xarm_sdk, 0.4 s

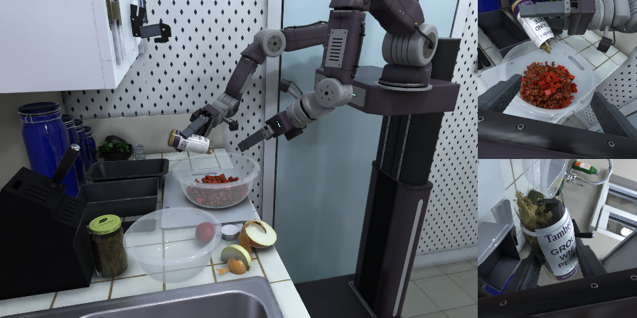R 669 70 205, 64 74 -21, -29 49 82, 50. L 471 160 223, 51 -61 -60, -77 -64 0, 108. Camera 704 1006 528, -20 -90 -38, -98 21 0
right.set_servo_cartesian([668.6, 69.6, 205.2, 104.3, 31.9, 146.5])
right.set_gripper_position(385)
left.set_servo_cartesian([470.8, 159.8, 222.7, -179.7, -53.1, -50.6])
left.set_gripper_position(837)

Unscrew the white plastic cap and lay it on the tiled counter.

right.set_servo_cartesian([661.2, 67.0, 201.5, 103.7, 28.4, 145.2])
right.set_gripper_position(308)
left.set_servo_cartesian([471.3, 159.8, 222.8, -179.7, -53.1, -50.5])
